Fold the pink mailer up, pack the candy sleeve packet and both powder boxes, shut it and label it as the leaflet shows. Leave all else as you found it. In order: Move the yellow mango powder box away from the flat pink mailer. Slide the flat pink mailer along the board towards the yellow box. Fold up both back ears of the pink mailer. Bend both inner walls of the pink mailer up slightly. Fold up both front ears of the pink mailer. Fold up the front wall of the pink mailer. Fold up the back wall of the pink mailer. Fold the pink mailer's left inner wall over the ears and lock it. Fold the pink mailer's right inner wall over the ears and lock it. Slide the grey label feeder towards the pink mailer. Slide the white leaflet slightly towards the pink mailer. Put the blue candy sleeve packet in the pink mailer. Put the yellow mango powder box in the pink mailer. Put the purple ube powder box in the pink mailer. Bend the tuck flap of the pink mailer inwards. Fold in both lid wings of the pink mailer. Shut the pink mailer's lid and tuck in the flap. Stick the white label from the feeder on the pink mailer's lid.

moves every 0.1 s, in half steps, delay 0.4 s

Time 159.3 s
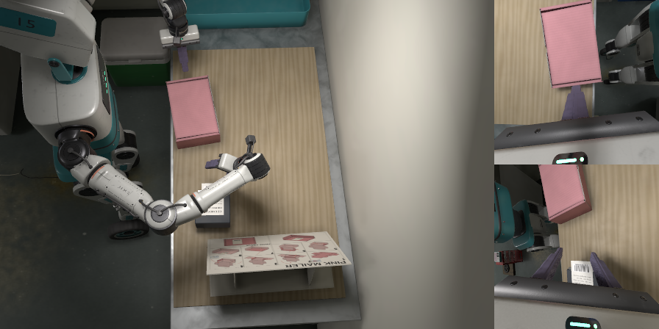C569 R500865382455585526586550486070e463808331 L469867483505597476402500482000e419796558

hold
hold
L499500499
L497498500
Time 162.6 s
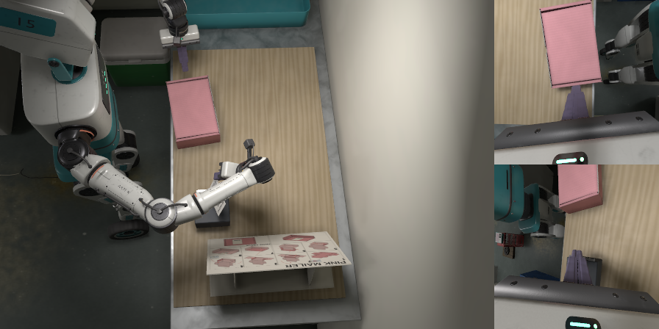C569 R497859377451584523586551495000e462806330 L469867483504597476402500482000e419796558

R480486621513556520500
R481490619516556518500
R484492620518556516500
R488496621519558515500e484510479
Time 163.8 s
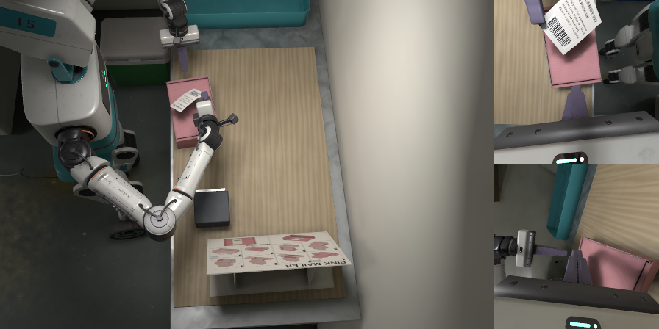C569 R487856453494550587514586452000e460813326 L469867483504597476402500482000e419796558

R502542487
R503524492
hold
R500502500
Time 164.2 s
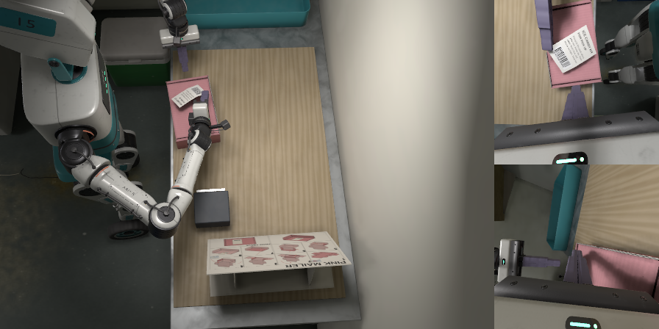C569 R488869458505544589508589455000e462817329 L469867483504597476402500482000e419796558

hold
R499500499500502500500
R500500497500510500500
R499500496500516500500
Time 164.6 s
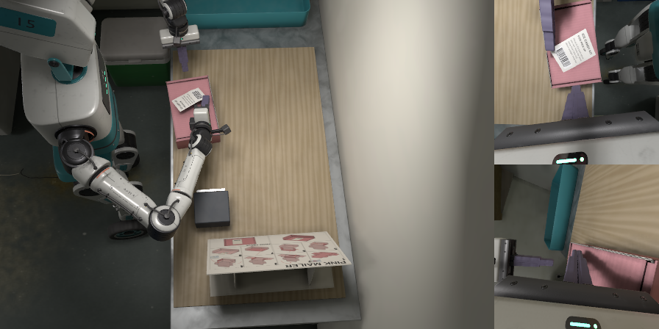C569 R488873457505544589508589455000e460822329 L469867483504597476402500482000e419796558

R496498496500520500500
R498498491501522501500e529370552
R505498482500528500500e519390556
R508502479497532500500e512426549
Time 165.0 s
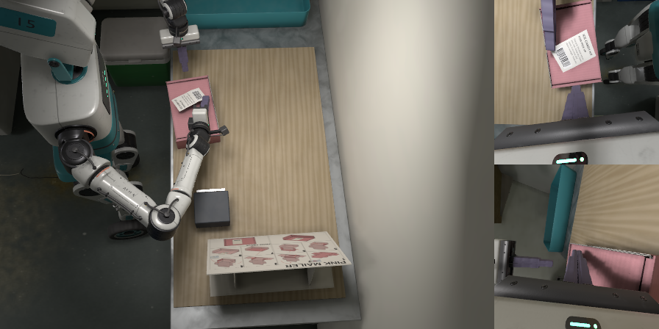C569 R488873456509544589506589455000e461820328 L469867483504597476402500482000e419796558

R508504479497532500500
R504504486499522499500
hold
R501500499500502500500
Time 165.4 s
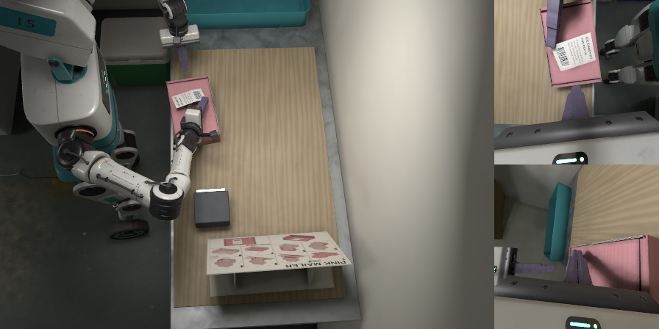C569 R488872454525544586498590455000e466797337 L469867483504597476402500482000e419796558

R501500499
hold
R499502499 L497506473506500500500
R500506497e498516486 L492512437513500502500
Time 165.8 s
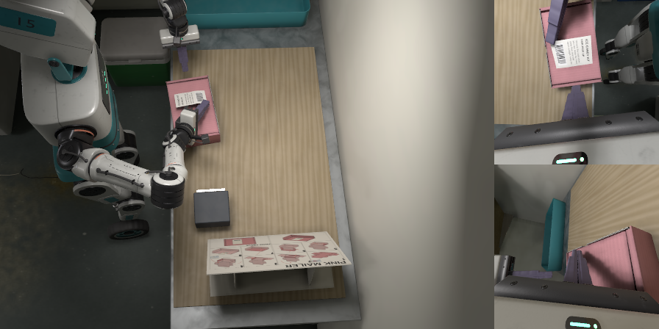C569 R488873452536544582492589455000e467790343 L469867483504597476402500482000e419796558

R502508493e497520481 L490516415517500504500
R503508492e495518477 L490516412517500504500
R502504496e495516480 L490520420514500501500
R502504496e496512487 L488526430511500501500
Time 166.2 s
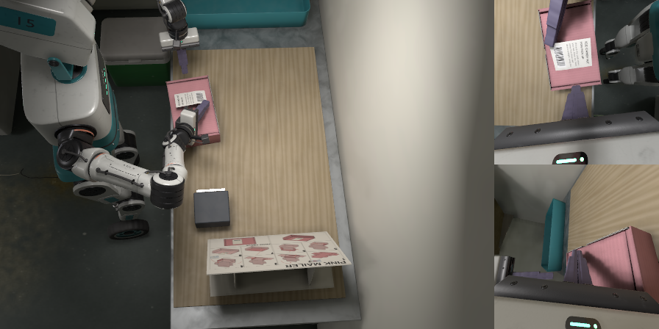C569 R488873452536544582492589455000e467790343 L468868479504598479402500482000e422795556

R500504497e498508491 L490534450507500502500
L493540471
L496540490
R499498501500498500513 L497534497
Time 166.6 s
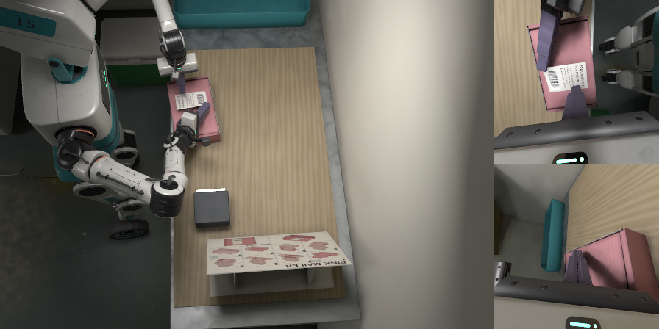C569 R489875450536544582492589455000e466795339 L466872461502600491402500482000e438791538

L499522499
R501502501 L499522499
L497522500499500501500
hold
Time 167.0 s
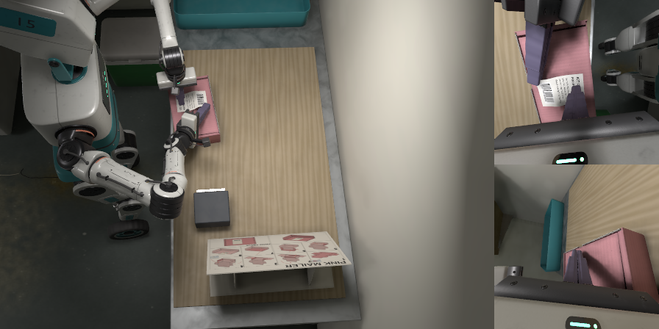C569 R489875450536544582492589455000e466796338 L465879455501600494402500482000e444793529

hold
R501500499499502501509
R503498500
R503496503500500500500e498504491
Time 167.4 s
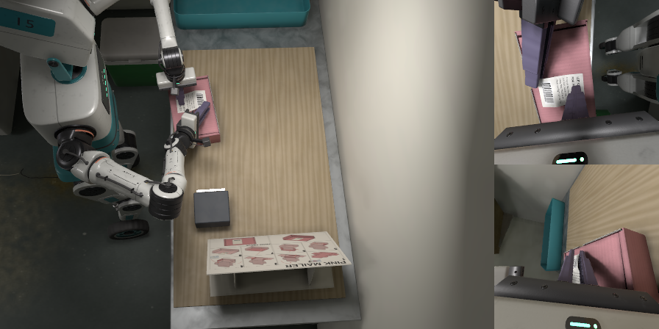C569 R489875450536544582493589455013e466796338 L465879455502600494402501481000e444793529

R503496503
R503498500
R506498497e495508488
R512500495e492514483
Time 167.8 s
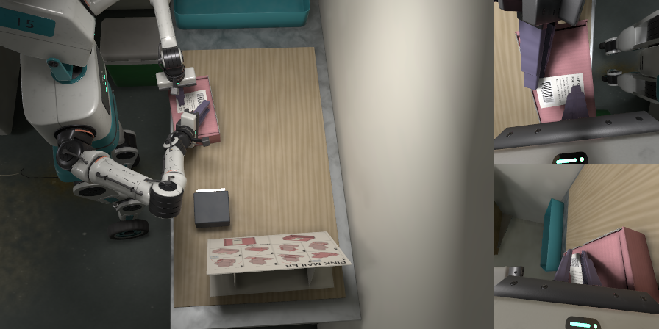C569 R489875450536545582492589455022e466795338 L465879455502600494402501481000e444793529

R516502491e491516481
R517502490e490514480
R521498481e483512469
R525490471e474512459
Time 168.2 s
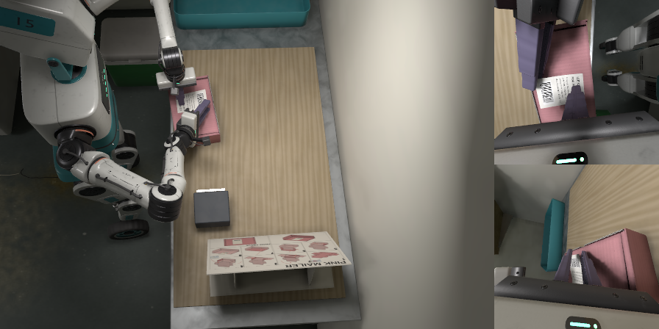C569 R489874450536545582492589455022e465797336 L465879455502600494402501481000e445793529

R535474471
R542460472
R533466483
hold
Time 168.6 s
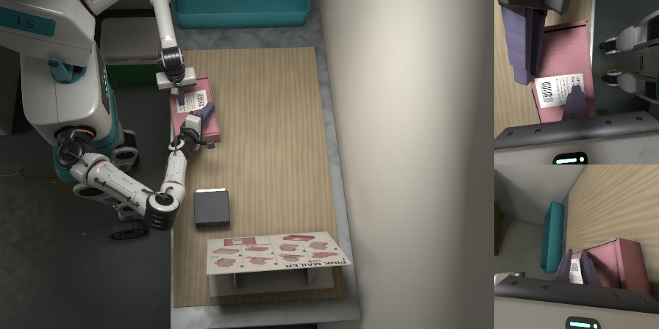C569 R493874447536545582492589455022e463800332 L465879455502600494402501481000e444793529

hold
hold
hold
hold
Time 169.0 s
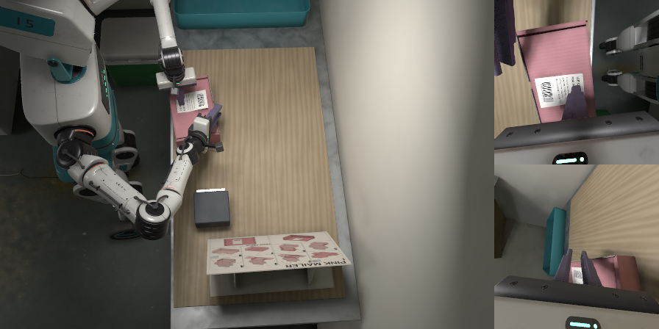C569 R500867442536545582492589455022e457798325 L465879455502600494402501481000e445793529

R503502500
hold
R503502500
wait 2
L501502501
L510488505
L538484503
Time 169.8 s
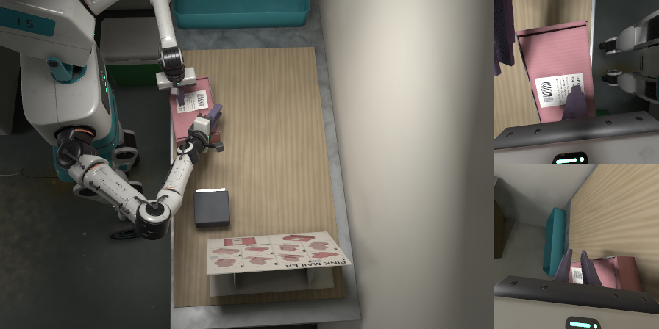C569 R500867442536544582492589455022e457798325 L465879455502600494402501481000e445793529

L557492497
L543516496
L516534499
L500526500
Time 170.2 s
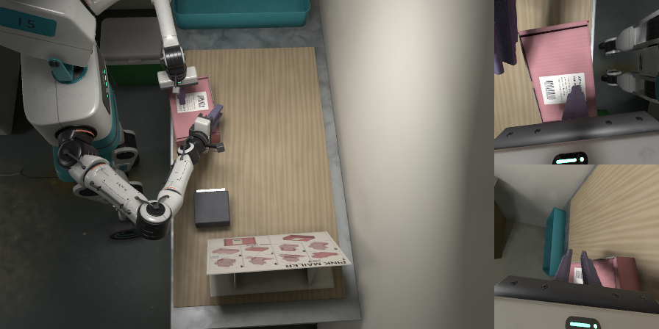C569 R500867442536545582492589455022e457798325 L467878455501600493402500482000e444793530

L499522501
hold
L499518501
L499502501e499494499
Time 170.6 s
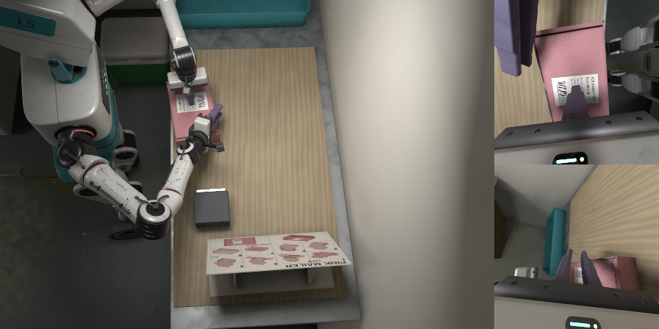C569 R500867442536544582492589455022e457798325 L474880455501600493402500482000e446795528

L504486502
L536482507
L563490513
L548518508
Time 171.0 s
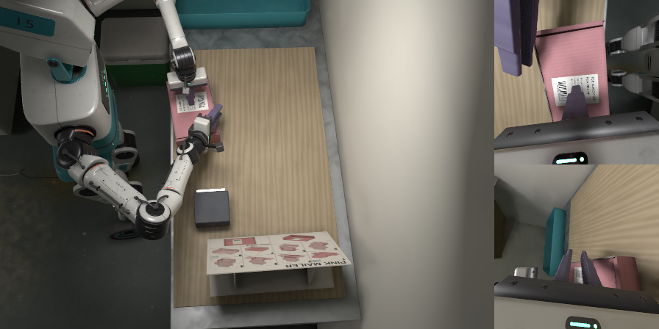C569 R500867442536544582492589455022e457798325 L474880455501600493402500482000e446795527

L517538501
L500530500
hold
hold
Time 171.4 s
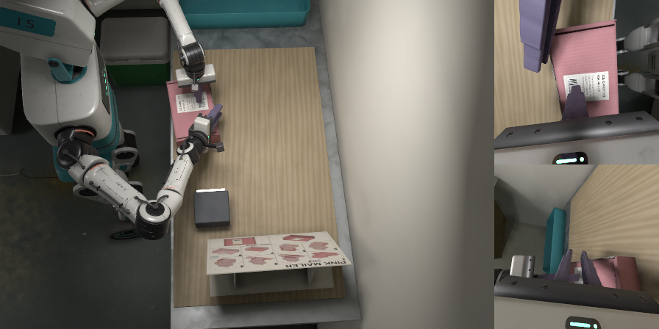C569 R500867442536545582492589455022e457798325 L483878457501600493402500481000e446795526

L499520499
L499502499
L499484499
L499480499
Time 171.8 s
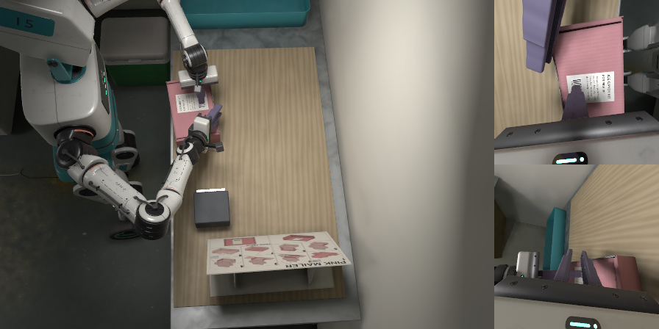C569 R500867442536544582492589455022e457798325 L483880457502600493402500482000e447797526

L499486501
hold
hold
R508490482500500500538 L485468525499500501540
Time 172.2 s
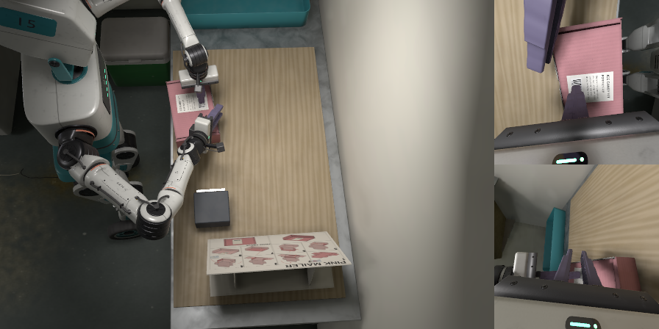C569 R500867442536545582492589455022e457798325 L484878457501600493402500482000e447796526

R516478467 L466438552497500500540
R516472461 L458438573489500497540
R516472461 L455454581482500498540e415494609
R519474461 L453464586479500498540e401508608
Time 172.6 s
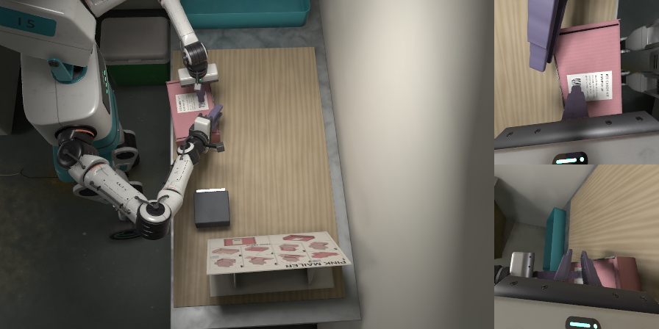C569 R500867442536545582492589455022e457798325 L483877457501600493402500482000e447795526

R519474464 L456466580482500498530e401514593
R511484476 L472480550489500499500
L491494517
hold
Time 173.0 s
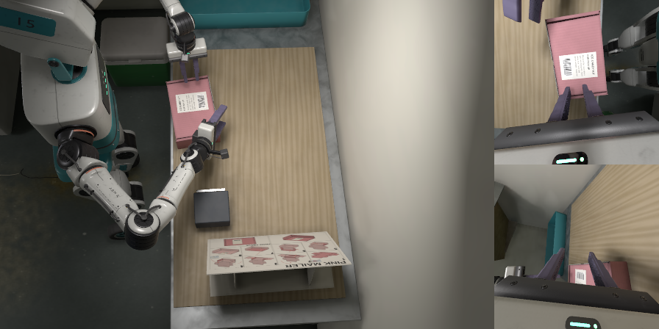C569 R504861433536545582492589455060e451797319 L474864474504599483402500481041e433791545

hold
hold
hold
R499500501
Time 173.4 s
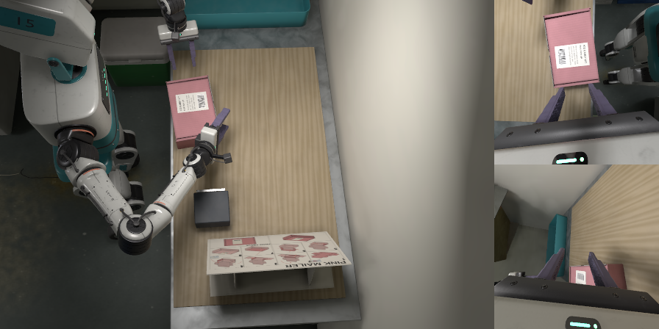C569 R506858429536544582492589455060e446797315 L469860482505597476402500481060e419794557

R499498501
hold
hold
hold
hold
